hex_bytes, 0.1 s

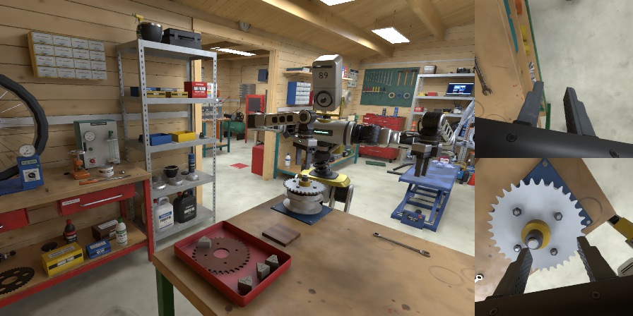R 294 299 1043, 0 100 0, -32 0 95, 60. L 732 288 928, 0 100 0, 90 0 43, 28. Base. Camera 500, 1 26 97, 100 -3 0

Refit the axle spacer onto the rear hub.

7D996C78D7F380B7444AB800800800800800800BEF800800800
